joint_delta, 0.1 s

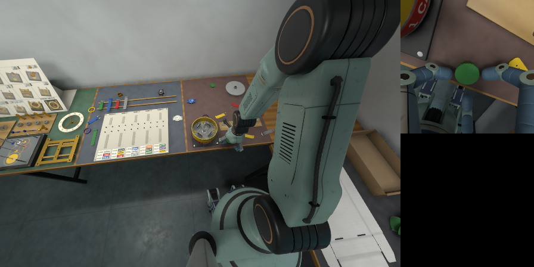R joints 0 30 136 -1 6 94, 313 -2 811, 1 0 -100, -6 -100 0, 49, tips 0 -33 134, 28 16 134, -28 16 134. Torso joints 279. Base. Head -6 63. Camera 36 203 1510, 45 -5 -89, -11 -99 0

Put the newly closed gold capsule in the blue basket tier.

R500507499501493499499t500500500i500500500m501500500 B500500500
